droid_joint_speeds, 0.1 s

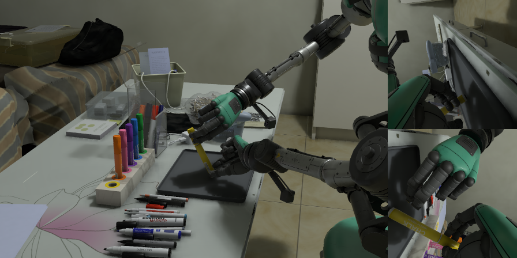R joints 54 52 -65 116 4 -15 -19, 571 -44 564, 84 13 -53, -7 99 12, 12, tips 16 33 124, 23 60 125, 6 60 125, -10 43 56, -22 42 51. L joints 46 46 -68 110 2 -10 -31, 514 1 494, 83 -23 -52, 23 97 -6, 18, tips 14 -31 124, 24 -64 125, 7 -65 126, -10 -42 56, -22 -41 52. Torso joints 36. Base. Camera 415 1120 1016, 13 -93 -35, -99 -14 0

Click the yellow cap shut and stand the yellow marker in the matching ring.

[-0.44, -0.14, 0.31, 0.17, -0.49, -0.33, 0.02, 1.00, 0.000, 0.000, 0.000, 0.000, 0.000, 0.000, 0.000, 0.000, 0.000, 0.000, 0.000, 0.000, 0.000, 0.000, 0.000, 1.53, 0.62, -1.27, 0.18, 1.26, 0.05, -0.01, 0.76, 0.000, 0.000, 0.000, 0.000, 0.000, 0.000, 0.000, 0.000, 0.000, 0.000, 0.010, 0.010, 0.010, 0.000, 0.010, 0.000, 0.000, 0.000, 0.00]
